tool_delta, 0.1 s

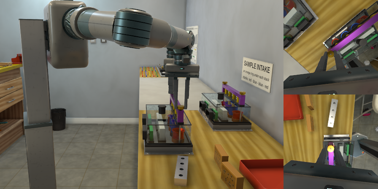R 158 285 1055, 0 100 0, -99 0 16, 27. L 157 286 1347, 0 100 0, -51 0 -86, 27. Base. Camera 483, 0 22 98, 100 0 0

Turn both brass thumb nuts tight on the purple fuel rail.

R500500500500500500473 L500500499500500506473 B500500500
